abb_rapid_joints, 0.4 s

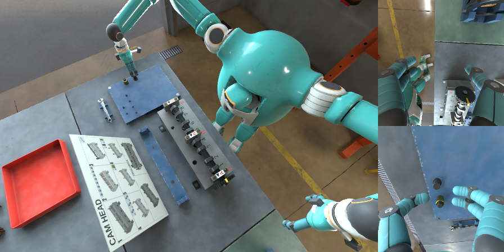R joints 66 116 -74 100 110 -71 -71, 324 -574 81, -1 1 -100, 35 94 1, 40, tips 0 -29 130, 12 28 131, -12 27 131. L joints 121 100 -94 109 -68 96 18, 386 389 228, -1 1 -100, 97 -26 -1, 95, tips 0 57 145, 12 -56 146, -12 -56 147. Torso joints 472. Base. Camera 597 123 822, -29 -29 -91, -68 73 -1
T_ROB_R: MoveAbsJ [66.1,115.8,-73.9,99.7,110.5,-71.1,-70.7], vmax, fine, tool0;
T_ROB_R: g_MoveTo 39.8;
T_ROB_R: Set_thumb [0.0,-29.0,129.9];
T_ROB_R: Set_index [11.5,28.4,130.8];
T_ROB_R: Set_middle [-11.5,27.4,131.0];
T_ROB_L: MoveAbsJ [121.0,99.5,-94.2,108.6,-67.7,95.9,17.8], vmax, fine, tool0;
T_ROB_L: g_MoveTo 95.1;
T_ROB_L: Set_thumb [0.0,56.6,145.3];
T_ROB_L: Set_index [11.5,-55.7,146.5];
T_ROB_L: Set_middle [-11.5,-55.5,146.9];
Set_torso [471.5];
Set_base [0.0,0.0,0.0];

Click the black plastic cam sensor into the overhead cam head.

T_ROB_R: MoveAbsJ [64.1,114.7,-76.1,97.5,110.3,-67.5,-78.7], vmax, fine, tool0;
T_ROB_R: Set_thumb [0.0,-29.1,129.0];
T_ROB_R: Set_index [11.5,28.2,131.4];
T_ROB_R: Set_middle [-11.5,26.7,131.0];
T_ROB_L: g_MoveTo 95.4;
T_ROB_L: Set_thumb [0.0,56.9,145.3];
T_ROB_L: Set_index [11.5,-55.9,146.2];
T_ROB_L: Set_middle [-11.5,-55.7,146.9];
